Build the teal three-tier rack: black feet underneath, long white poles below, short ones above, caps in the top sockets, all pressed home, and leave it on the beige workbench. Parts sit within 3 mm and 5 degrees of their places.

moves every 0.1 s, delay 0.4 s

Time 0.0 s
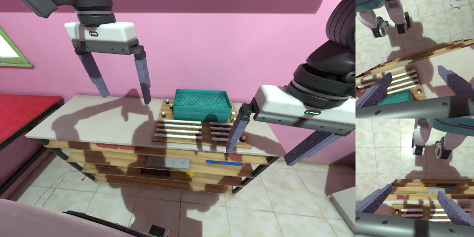C544 R548572286500600500403500523128e615517253 L460554322500600500403500523128e395498285 E514544

hold
B500500502
B500500509
B500500517
B500500526
L499500500 B500500534
B500500542
R499500500 B500500549
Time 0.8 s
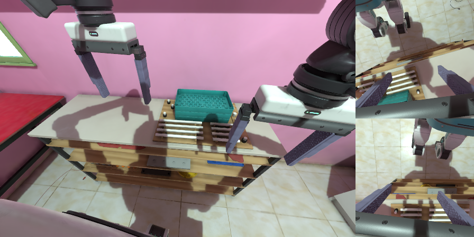C544 R548572286500600500403500523128e615517253 L460554322500600500403500523128e395498285 E514544

B500500555
B500500561
B500500567
R500500501 L499500499 B500500571
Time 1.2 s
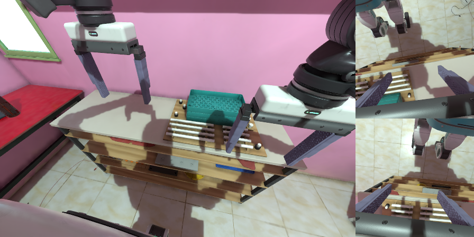C544 R548572286500600500403500523128e615517253 L460554322500600500403500523128e395499285 E514544

B500500574
B500500577
L500500500 B500500579
B500500580
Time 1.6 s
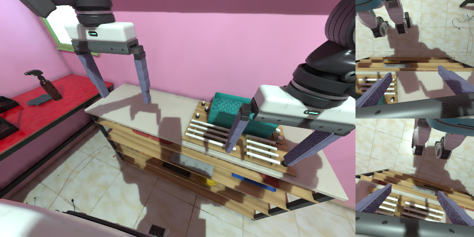C544 R548572286500600500403500523128e615517253 L459554322500600500403500523128e395499285 E514544

B500500580
B500500579
B500500577
B500500575
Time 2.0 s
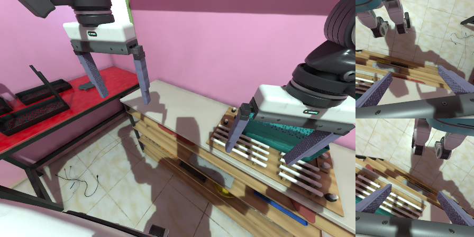C544 R548572286500600500403500523128e615517253 L459554322500600500403500523128e395499285 E514544

B500500571
B500500566
B500500561
B500500555
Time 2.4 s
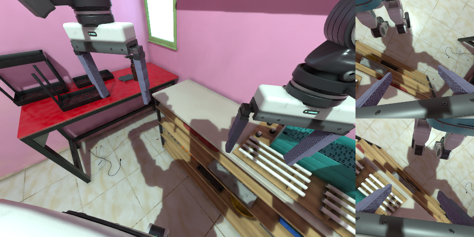C544 R548572286500600500403500523128e615517253 L459554322500600500403500523128e395499285 E514544

B500500548
L501500500 B500500541
R500500499 B500500533
B500500525
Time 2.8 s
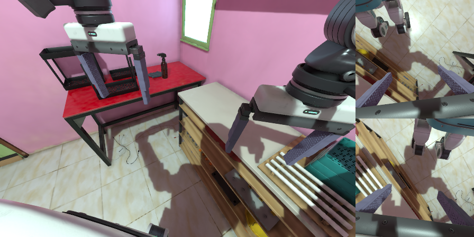C544 R548572286500600500403500523128e615517253 L459554322500600500403500523128e395499285 E514544

B500500517
R501500500 L501500501 B500500509
B504500502
B514500499
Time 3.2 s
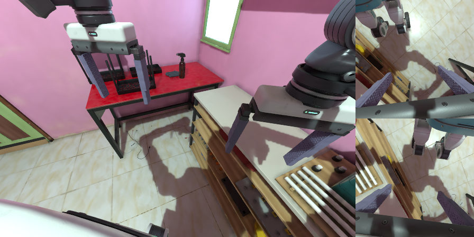C544 R548572286500600500403500523128e615517253 L460554322500600500403500523128e395499285 E514544

B527500499
B540500500
B550500500
B557500500
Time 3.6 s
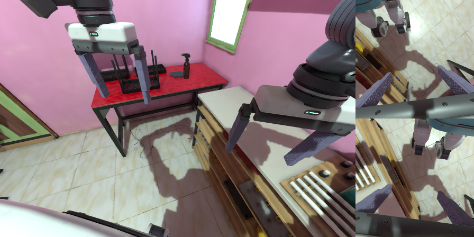C544 R548572286500600500403500523128e615517254 L460554322500600500403500523128e395499286 E514544

B560500500
B560500500
B556500500
B549500499
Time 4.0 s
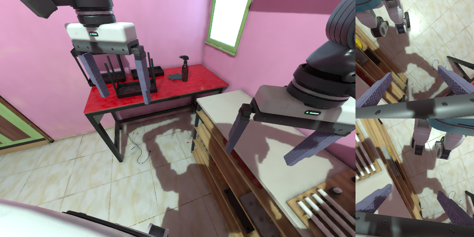C544 R548572286500600500403500523128e615517253 L460554322500600500403500523128e395499286 E514544

B539500499
B528500500
B515500500
B504500498
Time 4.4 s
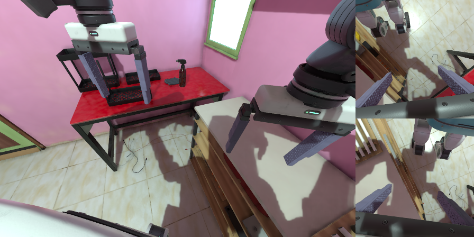C544 R548572286500600500403500523128e615517253 L460554322500600500403500523128e395498285 E514544

B500500491
B501500482
B504500472
B507500463
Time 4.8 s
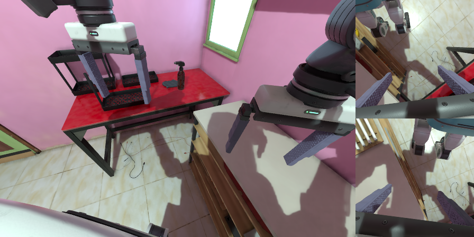C544 R548572286500600500403500523128e615517253 L460554322500600500403500523128e395498285 E514544

R501500499 L501500500 B509500454
B509499447
R501500500 B510499440
B511499434
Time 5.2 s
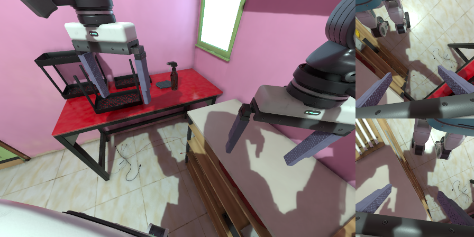C544 R548572286500600500403500523128e615517253 L460554322500600500403500523128e395499285 E514544

L501500500 B511500429
B512500426
B513499424
B513499422
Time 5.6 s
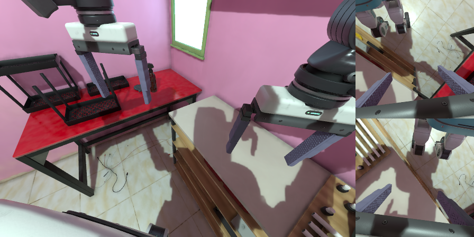C544 R549572286500600500403500523128e615517253 L460554322500600500403500523128e395498286 E514544

B512499421
B512499422
B512499425
B512499428
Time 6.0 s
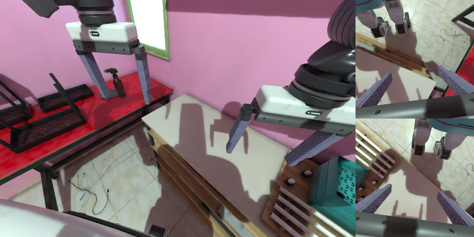C544 R549572286500600500403500523128e615517253 L460554322500600500403500523128e396498285 E514544

B511499433
B510499438
B509500445
B508500452
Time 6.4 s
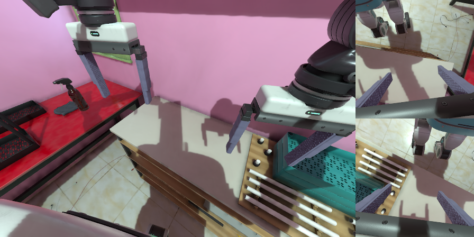C544 R549572286500600500403500523128e615517253 L460554322500600500403500523128e396498285 E514544

L499500500 B506500460
B505500469
B503500478
L499500500 B502500488
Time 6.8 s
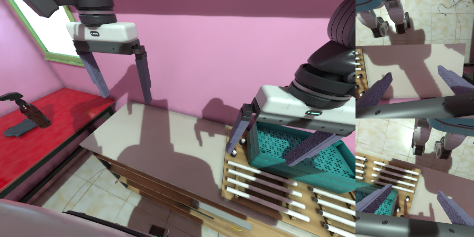C544 R549572286500600500403500523128e615517253 L460554322500600500403500523128e396498286 E514544

R499500500
L499500500
hold
hold
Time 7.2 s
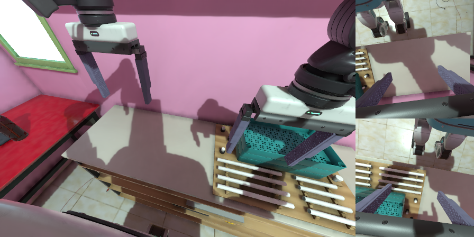C544 R549572286500600500403500523128e615517253 L460554322500600500403500523128e395498285 E514544

hold
E495498
E477493
E456486
E445483
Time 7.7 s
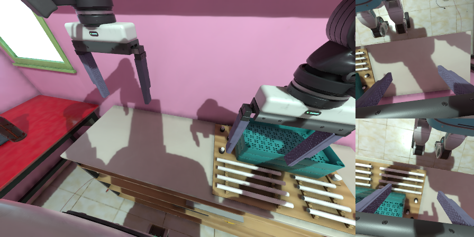C544 R548572286500600500403500523128e615517253 L460554322500600500403500523128e395499285 E514544

E455486
hold
hold
hold
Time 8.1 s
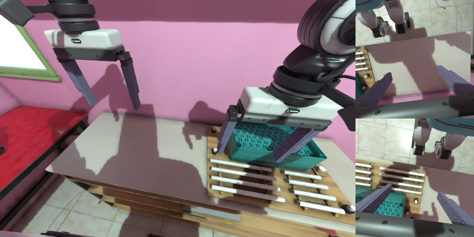C541 R539573292500600500400500509128e610518270 L446555315500600500400500509128e388500269 E505541

hold
hold
hold
R510504499498504502460 L508506502499496499460
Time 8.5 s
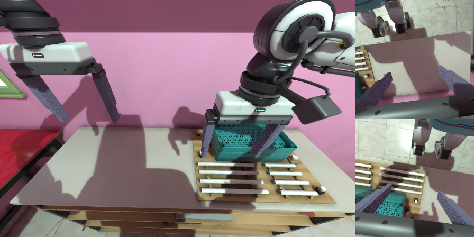C540 R533574296500600500400500500128e605518279 L439556310500600500400500500128e384500259 E500540

R521508498497508503460 L517512504498491498460
R530512498496511505460 L525517506498487498460
R536514498494514506500 L529520507498484498500
R539516497493515506460 L532522507497483497460
R540516497494515506460 L533522507497483496460e518498517
R540515497494515506462 L532522507497483496460e518498515
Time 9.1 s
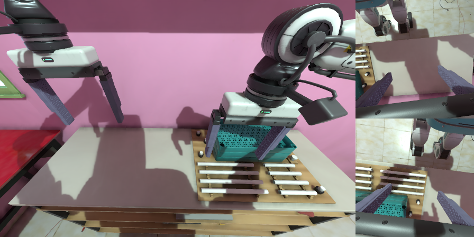C540 R539576295496600497400497508128e614523273 L444559311502600498400502490118e388500263 E500540

R540515497494515505500 L532522508497483496500
R539515498493515505500 L533523508497483496500
R539515499493516506500 L533523508498482497500
R539515498494516506500 L533522508498482497500
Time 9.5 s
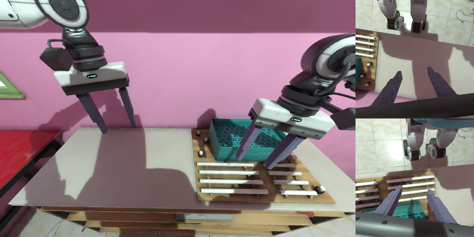C540 R556583294484598490406488531048e628533256 L458569314507600495407504465050e396499271 E500540

R539515497494515506500 L532522508497483496500e521504515
R539515498494515506500 L532522508497483496500
R540515499494515505500 L533522509498483496500
R540515499494515505500 L533522508497483496500
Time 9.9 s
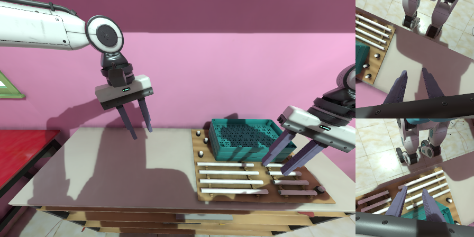C540 R574590293472595485418484554042e634539240 L472579318513599493420506440042e405501279 E500540

R539515499494515506500 L532522508497483497500
R539515499494515506500 L532522509498482497500
R540515499494515506500 L533522509498482496500
R540515499493515506500 L532522509497483496500e520516512
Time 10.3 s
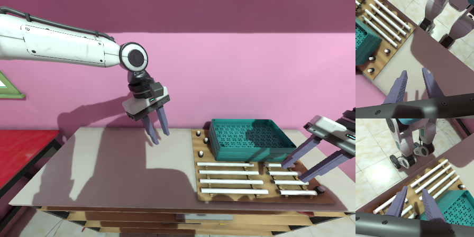C540 R592597292459590484434483573042e636542229 L487589321520598493439507421042e415505286 E500540

R539515500493516505500 L532522509497483497500e522518512
R539515500494516505500 L533522509498483497500e523516510
R540515499494515506500 L533522509498483496500e525513508
R540514500494515506500 L531525509498484496500e527514507
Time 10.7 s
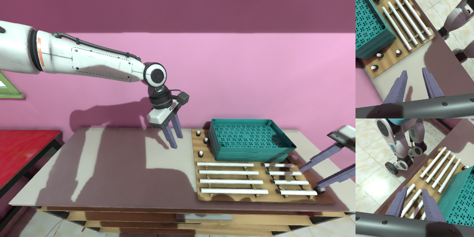C540 R609603292446583487455485588042e636543227 L501599325527596494463505407042e425510291 E500540

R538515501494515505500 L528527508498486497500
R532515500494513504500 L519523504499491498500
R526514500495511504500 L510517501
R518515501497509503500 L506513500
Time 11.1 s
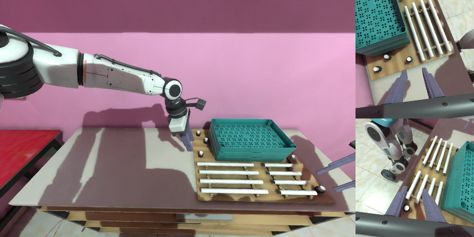C540 R627610292436576492478491597042e636544233 L516609329532595498488502401042e437517295 E500540

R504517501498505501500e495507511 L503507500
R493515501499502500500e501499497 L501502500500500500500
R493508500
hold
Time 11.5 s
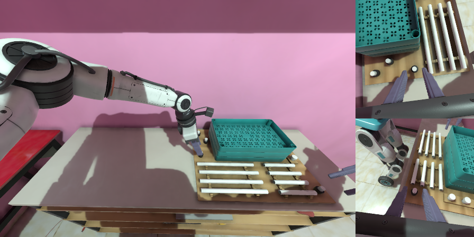C540 R640616292429571500498499600042e632550246 L523619331534594500499500400042e443523297 E500540

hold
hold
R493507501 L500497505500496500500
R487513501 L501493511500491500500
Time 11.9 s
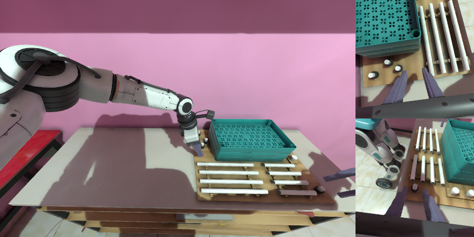C540 R639621292429570501501500600042e633550245 L524620331534594500499500400042e443523297 E500540

R485515500 L502490515500487500500
R486513500499500500460 L502489518500484500500
R492508501499500500460 L503492519500483500500
R498503500500500499460 L505497519500484500500
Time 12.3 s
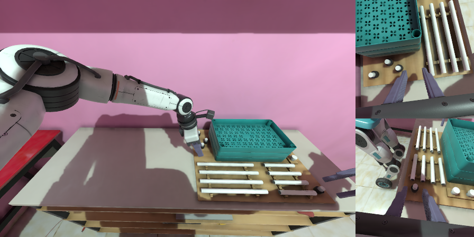C540 R636623292429570501501500600042e633550243 L524619332534594501503500400042e444522297 E500540

L506508513500490500500
R500499500500500500460 L507516506e514509500
L505513502e509507500
hold
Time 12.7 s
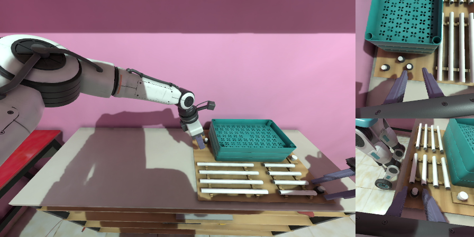C540 R632628293429571500501501600042e634550241 L525616340533594509527500404042e448520296 E500540

hold
hold
L500500500500499500500
hold
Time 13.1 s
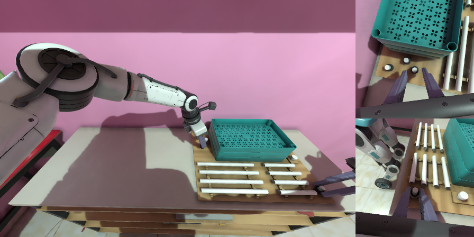C540 R632628292429571500501501600023e634549241 L528620343532594511533500405042e451523296 E500540

L500500500
hold
hold
R500488500 L503509501
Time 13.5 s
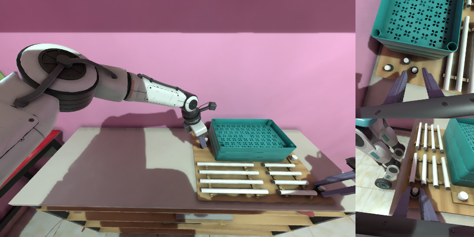C540 R632628292429571500501500600023e634549241 L528620343532594511534500406042e451522296 E500540

R497475501 L506518502
R485472504500501500500 L507521502
R470475507500502501500 L506518503501500500460e506519503
R458482510500503501500 L504511501501500500460e500513502
R452489512500503500500 L501503500500500500460
